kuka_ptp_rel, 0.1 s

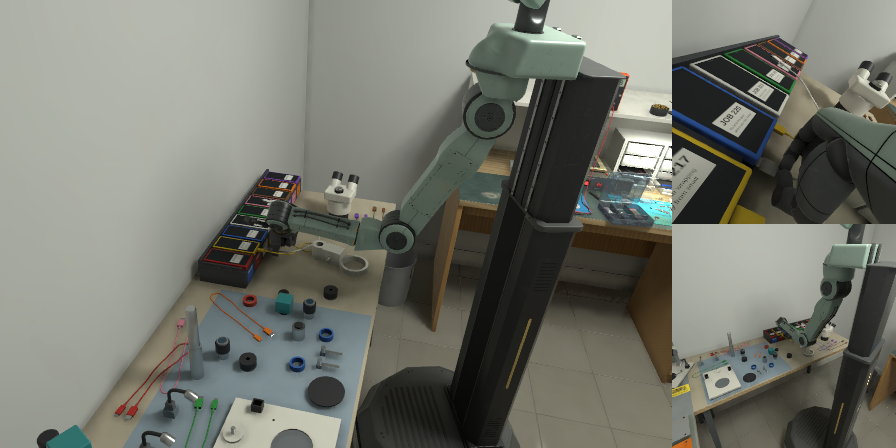R joints 16 19 77 -38 -90 93, 574 -279 780, 12 -6 -99, -32 -95 2, 0, tips 22 46 129, 25 64 131, 8 53 79, -13 51 71. Torso joints 665. Base. Camera 572 1127 1745, -11 -85 -52, -99 9 6

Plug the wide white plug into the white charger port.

PTP_REL {A1 -0.01, A2 0.40, A3 -0.66, A4 0.00, A5 0.18, A6 0.15}
SET_thumb({thumb_x 1.0, thumb_y 4.0, thumb_z -2.1})
SET_index({index_x 0.9, index_y -3.0, index_z -2.1})
